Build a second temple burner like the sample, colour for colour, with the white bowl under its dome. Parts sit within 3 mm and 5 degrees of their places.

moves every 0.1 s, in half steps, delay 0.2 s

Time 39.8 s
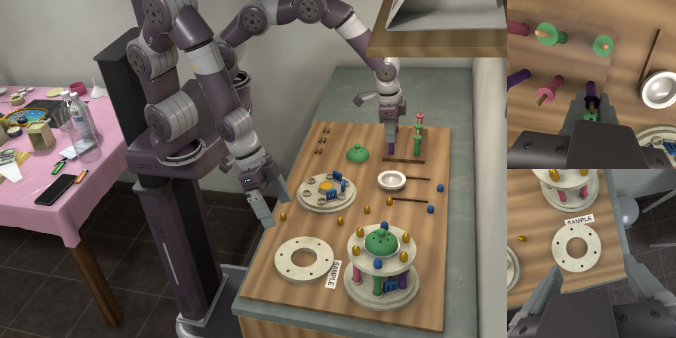C535 R488688467530591473461486409094e448573503 L576714568506600497467499405022e525609586

L499486501500500500494
L499472501
L494462497
L486458488500504500500
L466462469500510500500
L446468446500516500500
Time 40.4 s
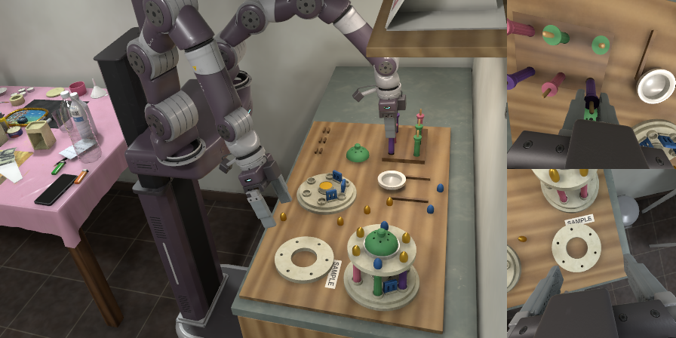C535 R489688467530591473461486409094e448573503 L576710567506600497467499405022e524606586

L429472427500524500500
L418474415500528500500
L413476412499530501500
L414480413499530501500
L414482413499530501500
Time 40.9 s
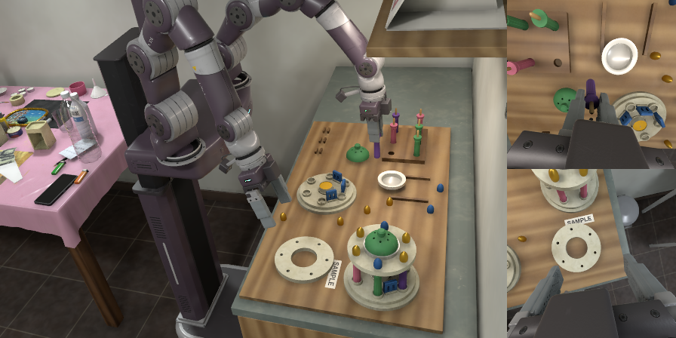C535 R488688467530591473461486409094e448573503 L559701550507600496450500413022e514597579

L413484412499530501500
L418488418499530501500
L426494427500528503500
L442500445500522503500
L458508460499514501500
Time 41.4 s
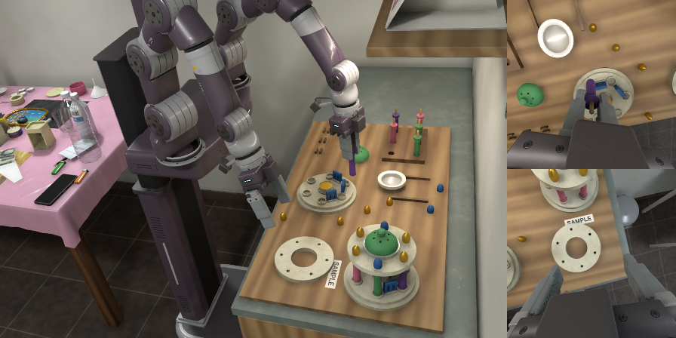C535 R488688467530591473461486409094e448573502 L539697530506600495430500428022e501593568

L476524479500508500500
L490538492
L499536501
L498526504497500500500
L497512503
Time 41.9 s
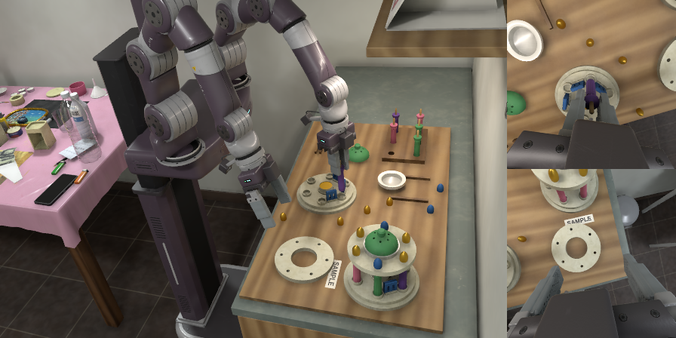C535 R488688467530591473461486409094e448573502 L530703520504600495422500437022e498596561

L497502503
hold
hold
hold
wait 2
L500496503
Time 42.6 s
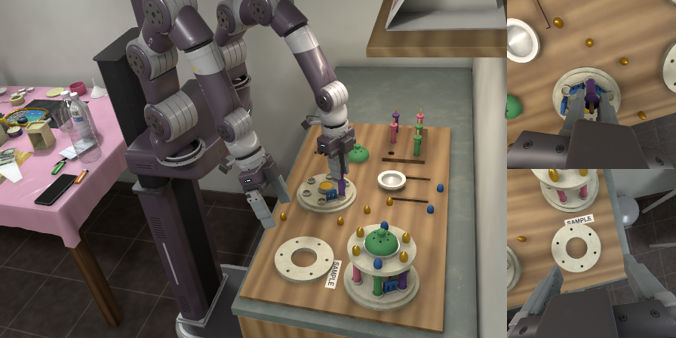C535 R488688467530591473461486409094e448573502 L530706520504600494422500437022e499598560

hold
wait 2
L497500503
L496504504
L495506507
L497508506
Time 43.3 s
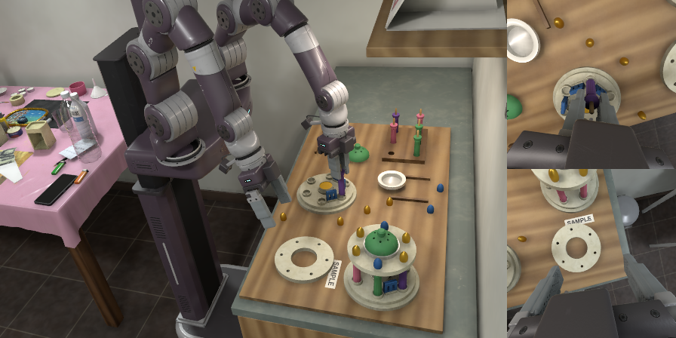C535 R488688467530591473461486409094e448573502 L530706520504600494422500437022e499598560

L498508504
L499510501
L499508501
L499508501
L500506503
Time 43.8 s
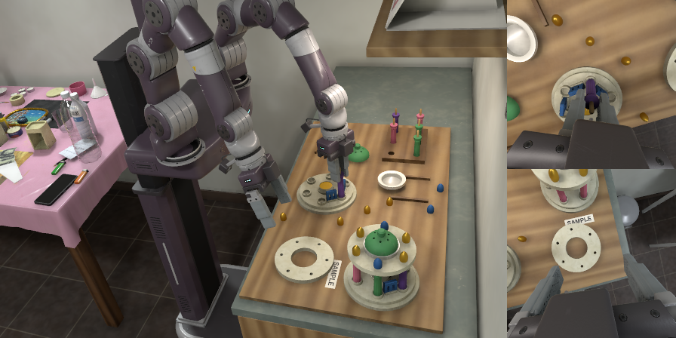C535 R488688467530591473461486409094e448573502 L530708521504600494422500437022e499599560

hold
hold
L499498501
hold
hold
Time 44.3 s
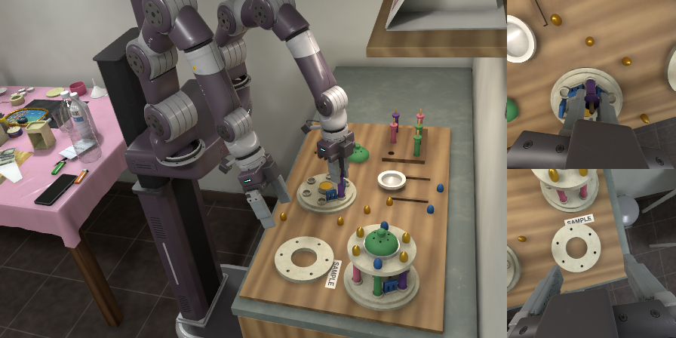C535 R488688467530591473461486409094e448573502 L530709521504600494422499437022e499600559

hold
L500498503500500500513
hold
hold
hold
L497494503
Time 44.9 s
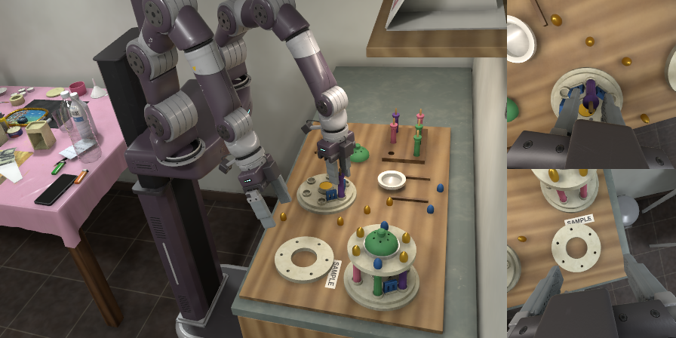C535 R488688467530591473461486409094e448573503 L530709520504600494422500437035e499600559

L497482503
L498466504
L498450504
L504444510500498500500
L520452525500492500500
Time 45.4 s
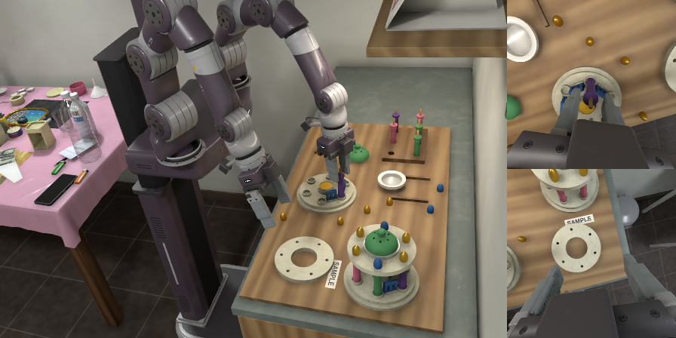C535 R488688467530591473461486409094e448573502 L530706521504600494422500437035e498598560

L539464549500484500500
L560482575500476500500
L575494592500470500504
L577504597500468500500
L578508599501468499500
